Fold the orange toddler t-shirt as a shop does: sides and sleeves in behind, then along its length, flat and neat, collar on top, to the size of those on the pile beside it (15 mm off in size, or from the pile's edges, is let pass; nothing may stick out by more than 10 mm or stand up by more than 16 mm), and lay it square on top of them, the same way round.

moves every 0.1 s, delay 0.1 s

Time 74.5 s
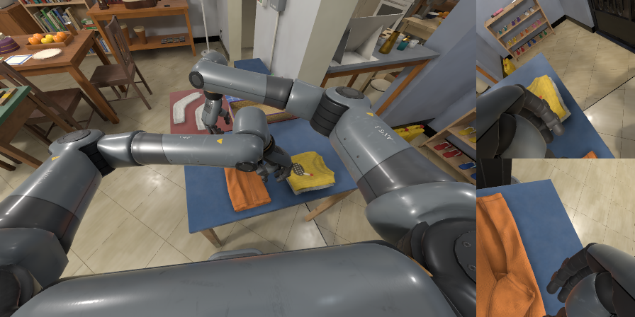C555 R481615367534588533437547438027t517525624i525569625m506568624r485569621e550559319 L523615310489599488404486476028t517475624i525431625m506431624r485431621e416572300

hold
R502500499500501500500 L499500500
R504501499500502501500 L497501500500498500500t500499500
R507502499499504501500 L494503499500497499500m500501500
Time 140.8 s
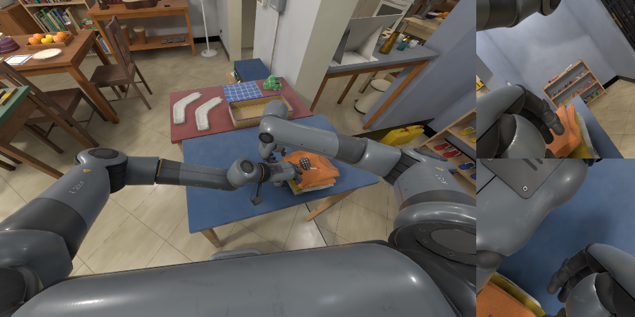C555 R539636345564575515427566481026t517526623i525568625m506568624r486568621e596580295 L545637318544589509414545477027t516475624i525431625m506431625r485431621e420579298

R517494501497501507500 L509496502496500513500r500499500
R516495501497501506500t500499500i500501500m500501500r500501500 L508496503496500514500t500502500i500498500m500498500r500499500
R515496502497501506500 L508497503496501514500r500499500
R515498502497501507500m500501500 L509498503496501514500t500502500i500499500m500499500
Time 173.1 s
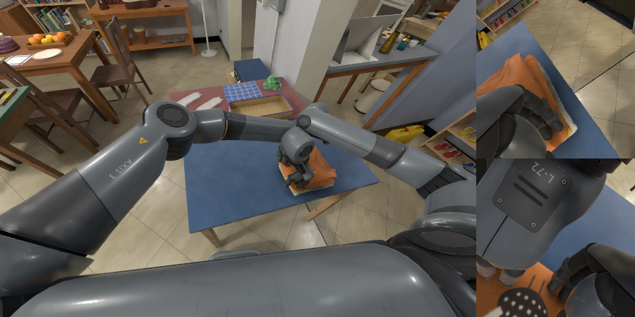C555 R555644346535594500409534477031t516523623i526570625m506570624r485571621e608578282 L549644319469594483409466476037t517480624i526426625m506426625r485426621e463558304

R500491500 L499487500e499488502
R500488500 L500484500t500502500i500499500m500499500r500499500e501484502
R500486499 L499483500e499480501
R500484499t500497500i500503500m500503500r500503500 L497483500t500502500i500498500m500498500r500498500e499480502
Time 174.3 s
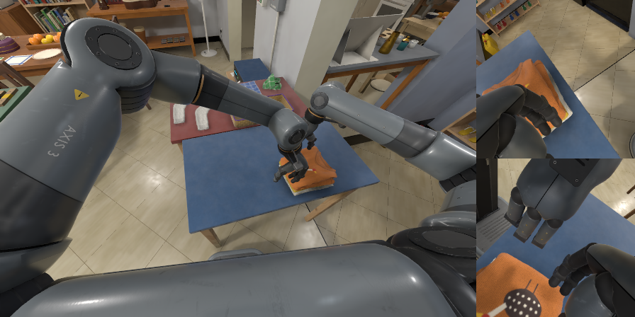C555 R558625345535594500409534477049t516514623i527580625m506580625r484580621e612569281 L536624316470594484409466476055t517489624i527418625m506418625r484418621e452529305

R510483501t500493500i501506500m500506500r499506500 L475490495t500507500i501493500m500493500r499493500e482480495
R510484501t501498500i500501500m500501500r500502500 L477490495t500502500i500498500m500498500r500498500e485480494
R510484501t501493500i501506500m500506500r499507500 L477490495t500507500i501493500m500493500r499493500e486478492
R510485501t500498500i500502500m500502500r500502500 L477490496t500503500i500497500m500497500r500497500e486481492
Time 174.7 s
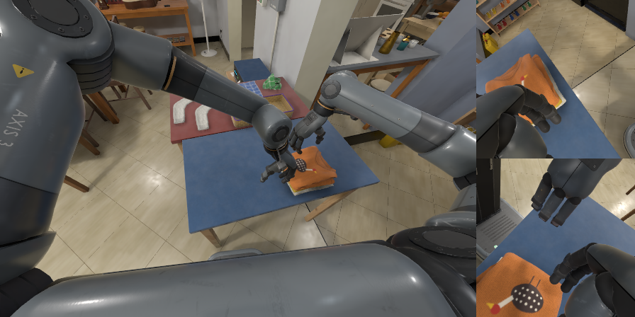C555 R563618346535594500409534477059t516509623i527584625m506585625r484585621e613565280 L525620313470594484409467476065t517494624i527412625m506412625r484412621e444520303

R510485502t500493500i501507500m500507500r499506500 L476491496t500508500i501492500m500492500r499492500e486482491
R511485503t500498500i500502500m500502500r500501500 L475491496t500503500i500497500m500497500r500497500e485482490
R512485503t500494500i501506500m500507500r499506500 L476492496t500508500i501493500m500492500r499493500e483486491
R512485503t500498500i500502500m500502500r500502500 L476492496t500504500i500497500m500496500r500496500
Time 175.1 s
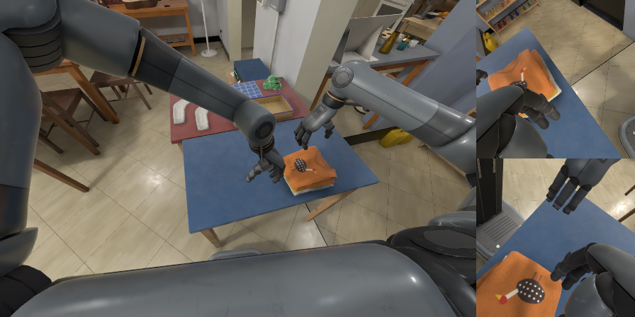C555 R568610347535594500409534477070t517504623i527590625m506590625r484590621e615561279 L513615311470594484409467476079t517501624i528406625m506406625r483405621e436510298

R512486503t500493500i501507500m500507500r499507500 L476493496t500508499i501494500m500492500r499492500
R511489503t500498500i500502500m500502500r500502500 L478494497t500503499m500496499r500496500
R510490503t500493500i501506500m500507500r499507500 L480496498t500505499i501494499m500494500r499494499
R509491503t500497500i500502500m500502500r500503500 L483497498499500501500i500497499r500497499
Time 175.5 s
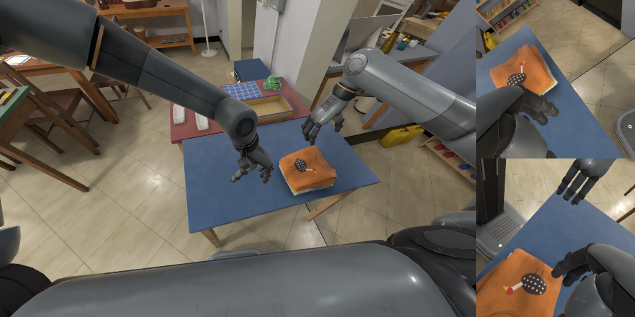C555 R572605348535594500409534477081t517498623i528596625m506596625r483595621e615559279 L505613309470594484409467476094t516509623i529398625m506398625r482398622e429508295

R507493502t500493500i501505500m500507500r499507500 L487498498t501503499i500496499m500496500r500496500
R506495502t500498500i500502500m500503500r500503500 L490498498i500498500r500498500
R504496501t500494499i501507499m500508500r499507500 L493499499t500502499r500498500
R502498501 L495499500i500499500
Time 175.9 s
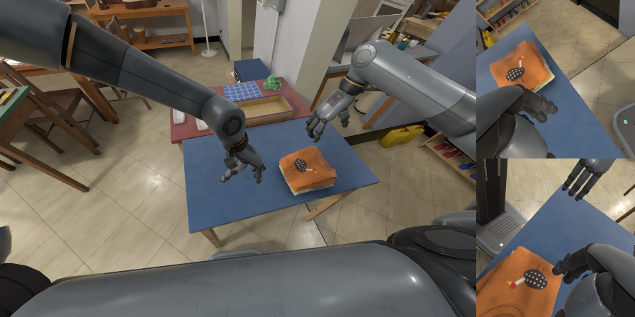C555 R576602349535594500409534477094t516491623i529601625m506601625r483602621e615557278 L498612309469594483409466476096t517511622i529395624m506394625r482394621e423507293

Lt500501500
R500500500
hold
hold
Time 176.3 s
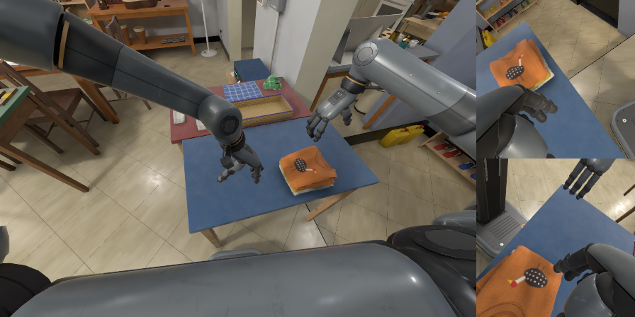C555 R576602349535594500409534477096t516488622i529605624m506607625r482607621e615557279 L497611309469594483409466476096t517513622i529394623m506393625r482393621e422507293

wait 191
Rt500497499i501505498m500501499
Rt500489496i501513494m500508496r500504498
Rt500483491i502518489m500513492r499509495
Rt501480486i502520485m500519486r498518488
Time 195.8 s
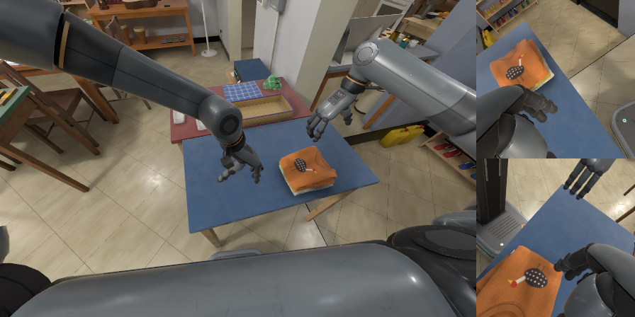C555 R576602349535594500409534477096t516484621i529609622m506609624r482607621e615557279 L497611309469594483409466476096t517513622i529394623m506393625r482393621e422507293

Rt501485488m500513489r498519486
Ri501510491m500511491
Rt500497497i500504495r499507493
Ri500501498
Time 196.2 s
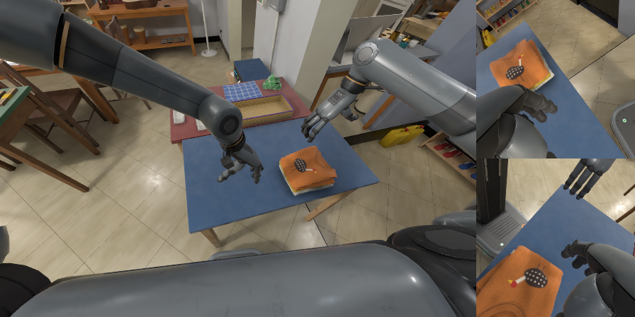C555 R576602349535594500409534477096t517464607i532629608m506627610r480628607e615557279 L497611309469594483409466476096t517513622i529394623m506393625r482393621e422507293

hold
R500500500500501500500
R500501500500502500500
R500503500501504501500r500500501
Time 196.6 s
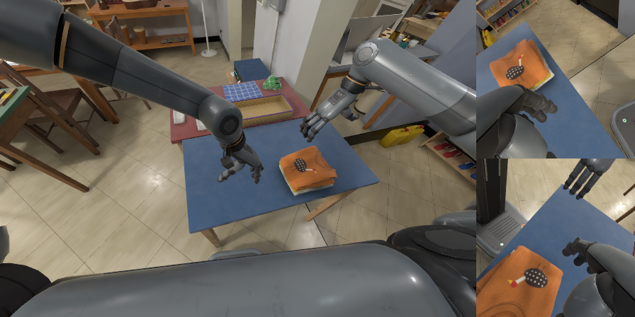C555 R576602349535594500409534477096t517463606i532630606m506631608r480630604e615557279 L497611309469594483409466476096t517513622i529394623m506393625r482393621e422507293

R500505500501506502500t500501500
R500506500502509502500i500499501
R501508500502511502500t500501500m500499501r500499501
R501509500503513502500i500499501
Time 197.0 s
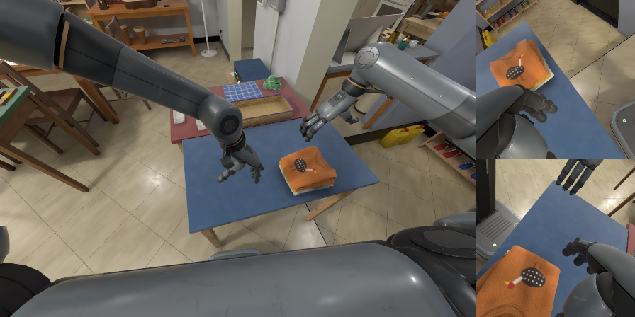C555 R576604349533594498406532486096t517465607i532630606m506631608r480631605e616557276 L497611309469594483409466476096t517513622i529394623m506393625r482393621e422507293

R500511501503515503500t500499500i500498502m500498502r500498501
R500512501503517503500i500499501m500499501
R501513500503518503500t499500500i500498501m500499501r500498501
R501513500504518504500t500501500r500499501
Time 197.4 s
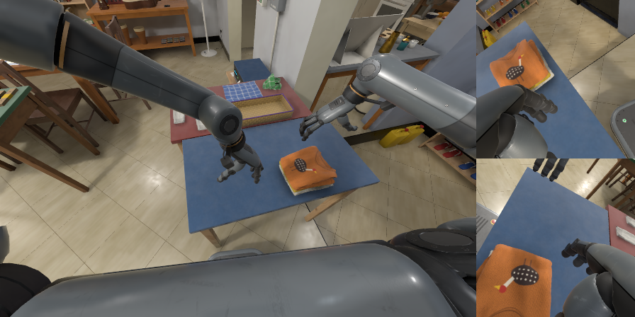C555 R576608350529596495405529509096t517465608i532628608m506629609r480629606e618556272 L497611309469594483409466476096t517513622i529394623m506393625r482393621e422507293

R501513500504518504500i500499501m500499501r500499501
R501513500504518503500t500502501i500499501m500499501e505489487
R500512500504517503500i500500501m500498501r500499501e504489488
R500512500503517503500t500502501i500499500e503490488
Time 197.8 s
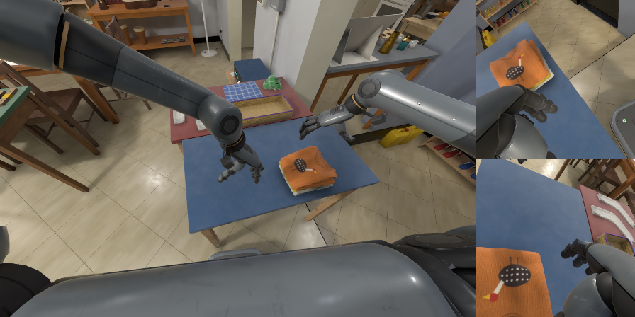C555 R576614350522597493410523537096t517466608i531627609m506628610r480628607e621553265 L497612309469594483409466476096t517513622i529394623m506393625r482393621e422507293

R501513500503518504500t500501501i500499501m500499501r500499501e502488490
R501514500504518503500r500499501e502489489
R501513501504517503500i500499501m500499501r500499501e501489492
R500513500504517504500t500502501r500499501e501491492
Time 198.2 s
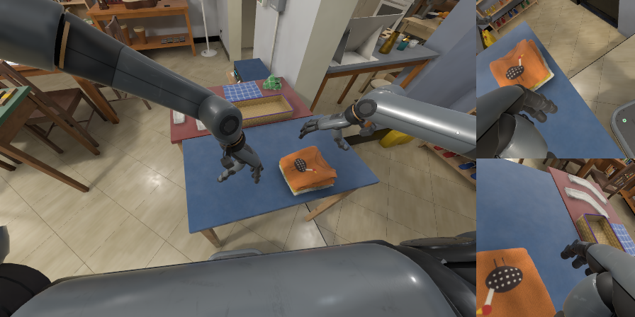C555 R576620350515599493422517560096t517468610i531626610m506627611r480626608e622548260 L497612309469594483409466476096t517513622i529394623m506393625r482393621e422507293

R501513500504518503500t500501501i500498501m500498501r500499501
R501513500503518503500t500503502m500499500r500499501
R501513500503518503500t500500501i500499501m500499501r500498501
R501513500504518503500t500502501r500499501
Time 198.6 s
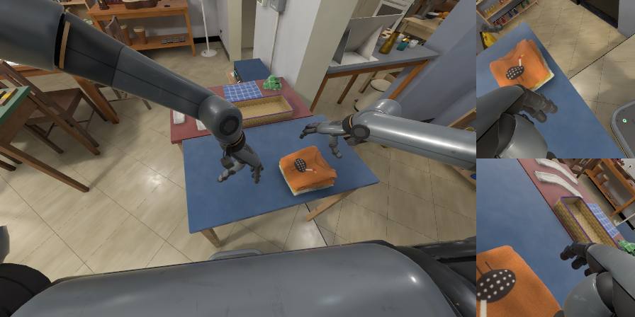C555 R576626350508599494440510580096t517469611i531624611m506625612r480625609e622546258 L497612309469594483409466476096t517513622i529394623m506393625r482393621e422507293

R500512500504517503500t499506503i500498501m500498501r500499501
R500511499503515503500t499500500i500501500m500499500
R500509500503513503500t499504503i500498502m500499501
R500507500502510502500t500508505i500495503m500498501
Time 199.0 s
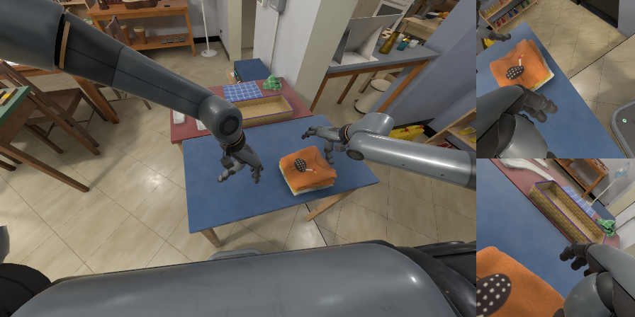C555 R576631350503600497462503592096t517473613i531623612m506624613r480624610e623549255 L497612309469594483409466476096t517513622i529394623m506393625r482393621e422507293

R501506500502508501500t500497500i500499501m500500501r500499500
R501504500501506501500
R500502500
R500501500500501500500
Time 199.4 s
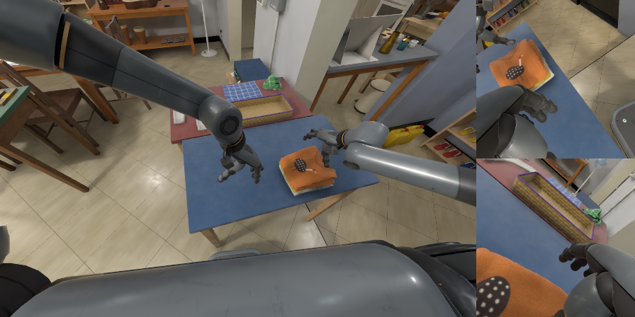C555 R576634350500600500474500597096t516473615i531622613m506624614r480623610e623555252 L497612309469594483409466476096t517513622i529394623m506393625r482393621e422507293

hold
R500500500
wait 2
R500501500
R500503500
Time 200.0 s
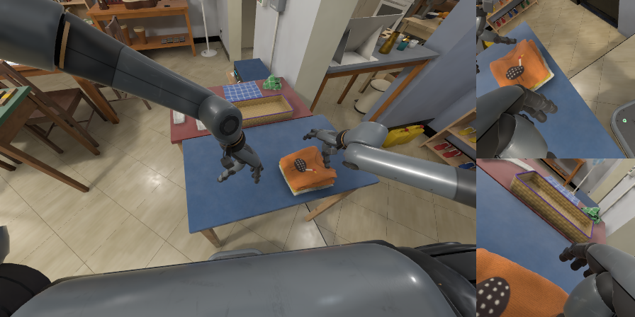C555 R576634350500600500475500597096t516470613i531622613m506624614r480623610e623555252 L497612309469594483409466476096t517513622i529394623m506393625r482393621e422507293

R500504500
R500505500
R499506500
R499506500
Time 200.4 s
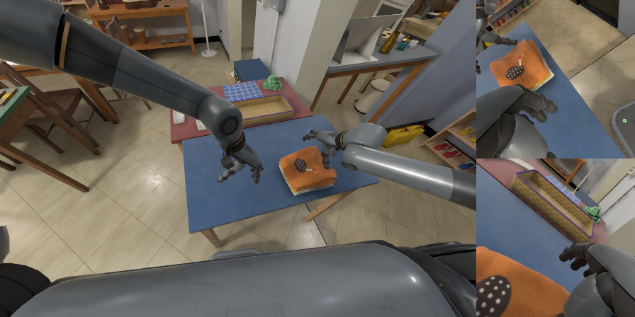C555 R577636350500600500475500597096t516470613i531622613m506624614r480623610e623557252 L497612309469594483409466476096t517513622i529394623m506393625r482393621e422507293

R500505500
R500505500
R500506500
R501506500
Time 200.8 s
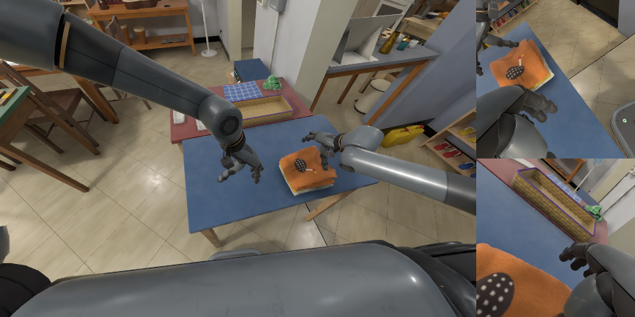C555 R576638350500600500475500597096t516470613i531622613m506624614r480623610e623560252 L497612309469594483409466476096t517513622i529394623m506393625r482393621e422507293

R501505500
R500505500
R500506500
R500506500
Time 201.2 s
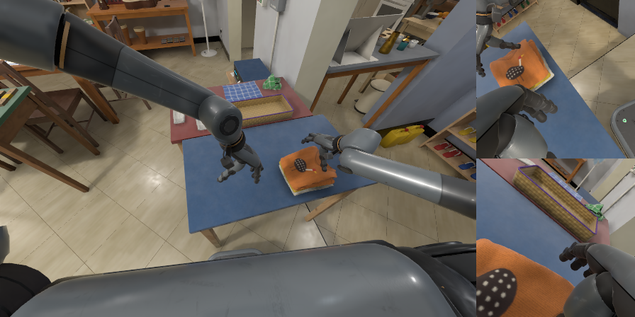C555 R577641350500600500475500597096t516470613i531622613m506624614r480623610e623562252 L497612309469594483409466476096t517513622i529394623m506393625r482393621e422507293

R499505500
R500505500
R500506500
R500506500
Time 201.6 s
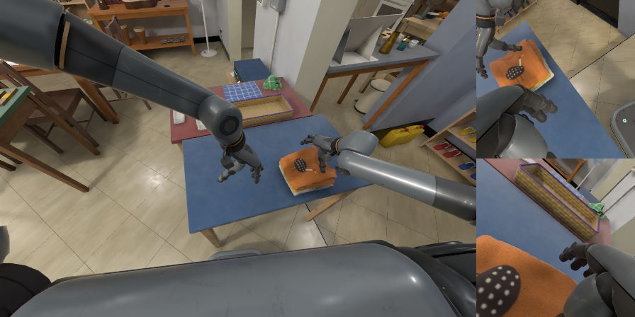C555 R577644350500600500475500597096t516470613i531622613m506624614r480623610e622566252 L497612309469594483409466476096t517513622i529394623m506393625r482393621e422507293

R500505500
R500505500
R500506500
R500506500
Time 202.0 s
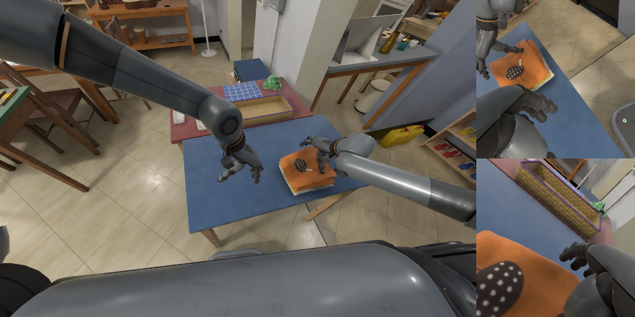C555 R577646351500600500475500597096t516470613i531622613m506624614r480623610e622567252 L497612309469594483409466476096t517513622i529394623m506393625r482393621e422507293

R500505500
R500504500
hold
hold
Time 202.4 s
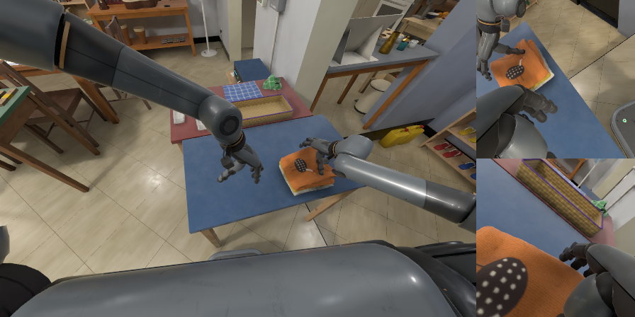C555 R577648351500600500475500597096t516469613i531622613m506624614r480623610e622569252 L497612309469594483409466476096t517513622i529394623m506393625r482393621e422507293

Rt501501500
hold
R500500499t501502501i500499500m500499500r500500501
hold
R500500498i500499501m500498501
R501499497t500502501i500499501m500499500r501494504
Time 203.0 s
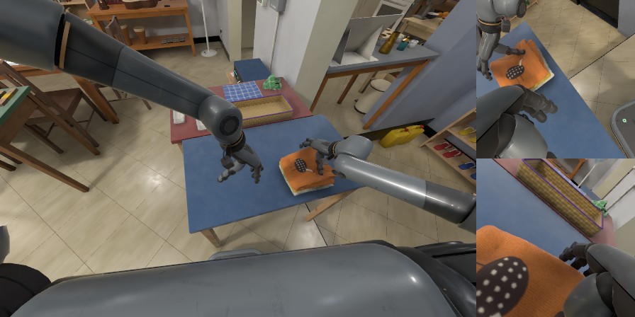C555 R577648350500600500475500597096t517470613i531621613m506623614r480623611e622569252 L497612309469594483409466476096t517513622i529394623m506393625r482393621e422507293

R501499497t500499500m500500501r500498501
R500500497t499501501m500501500r500497502
R500500497t499505503i500496502m500499501r500497502
R500499497t500502501i500499501m500498501r500501500
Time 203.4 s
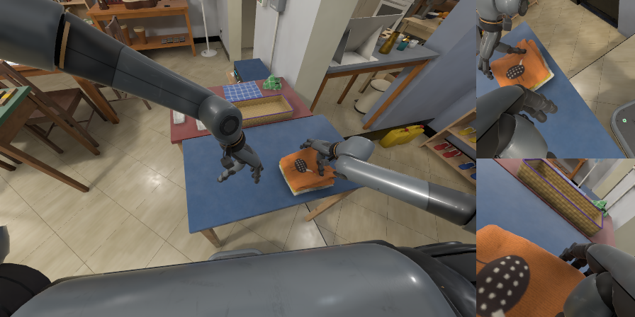C555 R577648349500600500475500597096t517472615i531620614m506623615r481619614e622568251 L497612309469594483409466476096t517513622i529394623m506393625r482393621e422507293

R500499497t500502502i500498501r500497502
R500499497t500507504i500496502m500497501
R501499498t500514506i500492503m500495501
R501499498t500517505i499485507m500488506r500496503
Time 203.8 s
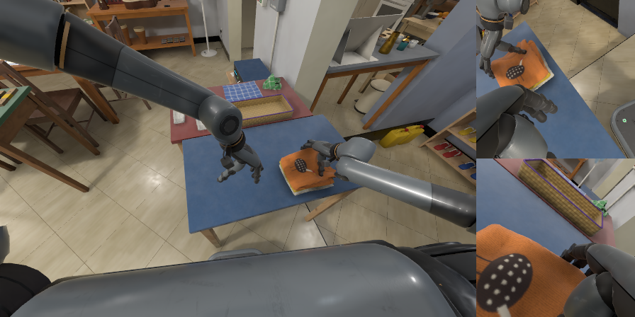C555 R577647348500600500475500597096t516478618i530616616m506620616r481616615e622567250 L497612309469594483409466476096t517513622i529394623m506393625r482393621e422507293

R500499498t500512503i499491506m500491506r501492505
Rt500503500i500497503m500496504
R500500499t500497499r501494503
Ri500501499
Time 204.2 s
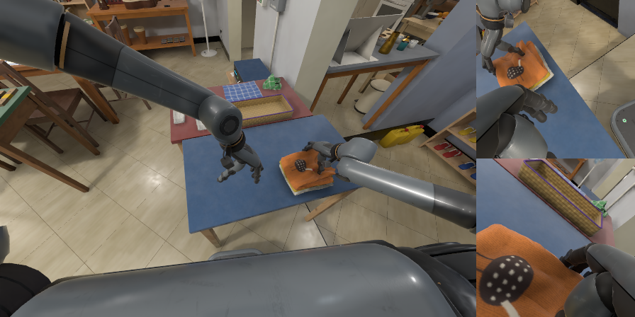C555 R577647347500600500475500597096t516489621i529607622m506611622r482609620e622566250 L497612309469594483409466476096t517513622i529394623m506393625r482393621e422507293

Rt501497499i500501500r500498501
Rt501497499r500498500
Ri500501500
Rm500500501
hold
Rt500499500
hold
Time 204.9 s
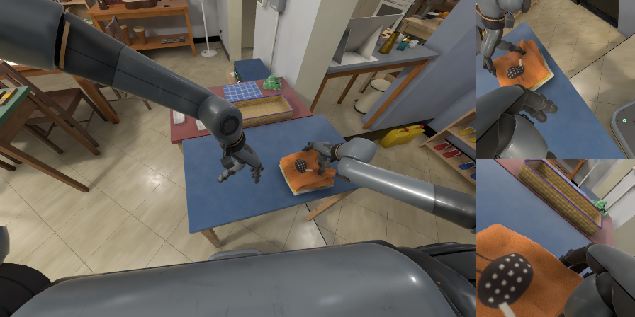C555 R577647347500600500475500597096t517484620i529609622m506612622r482606621e622566249 L497612309469594483409466476096t517513622i529394623m506393625r482393621e422507293

Rt500496499i500503498m500502498r500503498
Rt500490496i501509495m500508495r499510494
R500501499t500488494i501512492m500511492r499512494
Rt500489493i501510493r499514492
R500500500m500505496
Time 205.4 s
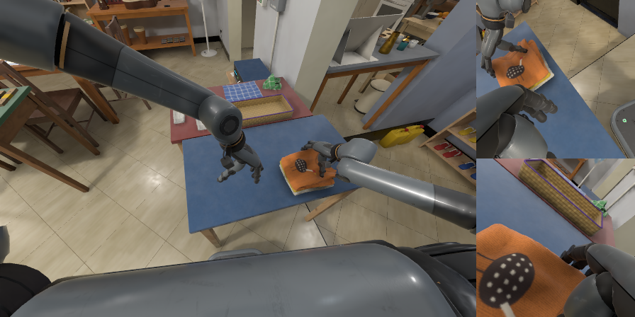C555 R577647347500600500475500597096t517474616i530619616m506620616r481616615e622566249 L497612309469594483409466476096t517513622i529394623m506393625r482393621e422507293

Rt500496498
hold
Rt500495497
Rt500498498
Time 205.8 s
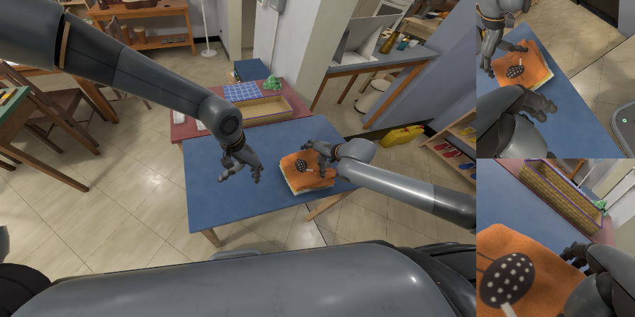C555 R577647347500600500475500597096t517470614i531622613m506623614r480623611e622566249 L497612309469594483409466476096t517513622i529394623m506393625r482393621e422507293

R500501499
hold
R500501499
R500501500
R500501500
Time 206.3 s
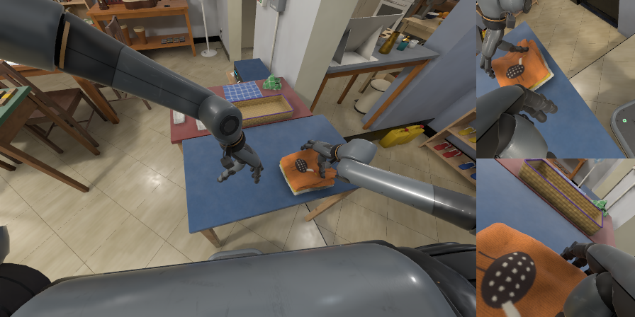C555 R577648347500600500475500597096t517470613i531622613m506623614r480623611e622567249 L497612309469594483409466476096t517513622i529394623m506393625r482393621e422507293

R500501499
hold
hold
R500500500
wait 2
R500500500501500500500
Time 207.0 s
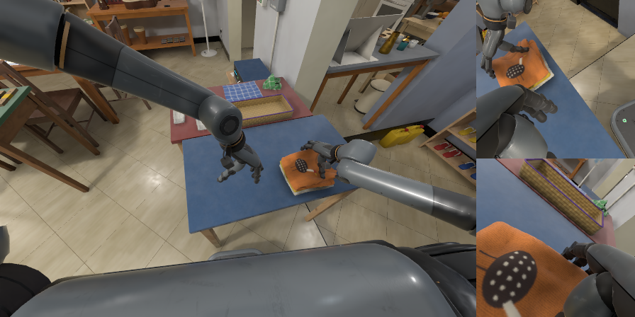C555 R577648347500600500475500597096t517470613i531622613m506623614r480623611e622567249 L497612309469594483409466476096t517513622i529394623m506393625r482393621e422507293

hold
R500501499502500501500
R501501499503500501500
R501501499503501501500
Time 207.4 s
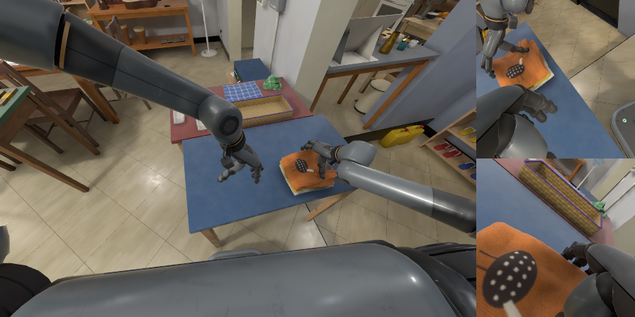C555 R577648346499600502475498597096t517470613i531622613m506623614r480623611e622568248 L497612309469594483409466476096t517513622i529394623m506393625r482393621e422507293

R500500500503501500500
R500501499502500500500
Rt500500501
hold
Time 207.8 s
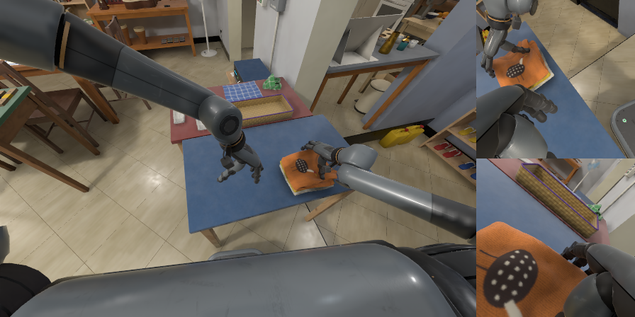C555 R578648346499600505475494597096t517470613i531622613m506623614r480623611e622570246 L497612309469594483409466476096t517513622i529394623m506393625r482393621e422507293

R500501499
R500501498t501498497i500503498m500503498r500503497
R500500498t501497495
R500500498t501498495
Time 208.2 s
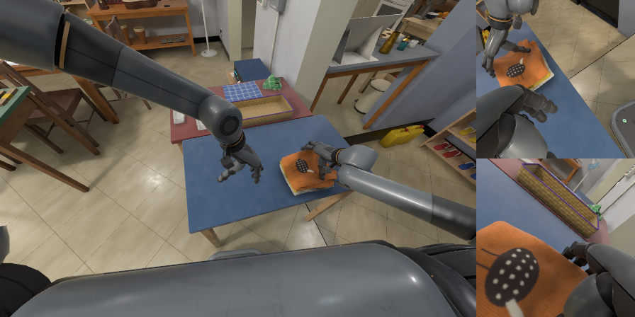C555 R578649346499600505475494597096t517468612i531624612m506625613r480625609e622570245 L497612309469594483409466476096t517513622i529394623m506393625r482393621e422507293

R501500498t500499496i500501499m500501499
R501501498t500499497
R500501498
R500500497
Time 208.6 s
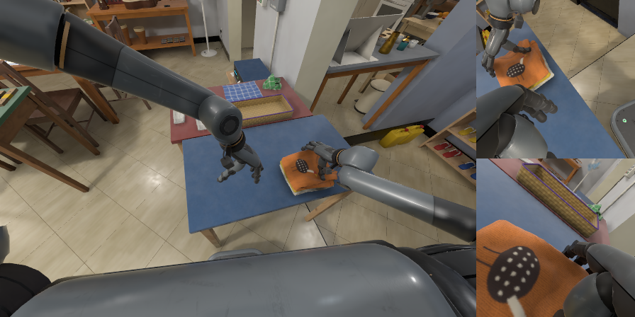C555 R578649345499600506475494597096t518470611i531625610m506627612r480626608e622569244 L497612309469594483409466476096t517513622i529394623m506393625r482393621e422507293

Rt499496495
R501501498t499495495
Rt499494494
hold
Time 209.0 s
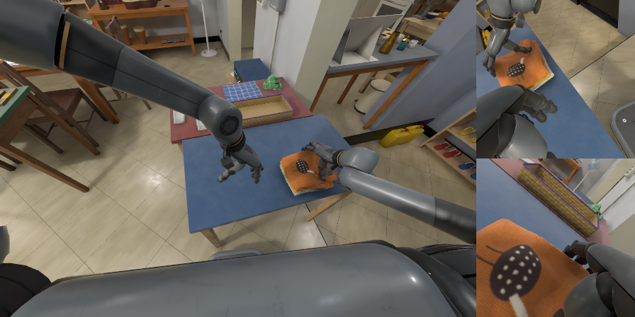C555 R578649344499600505475494597096t517470611i531625610m506627611r480626608e622569244 L497612309469594483409466476096t517513622i529394623m506393625r482393621e422507293

Rt499494494
hold
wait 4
R500498500t500491492i501505496m500505496r500504496
R500495500t500491491
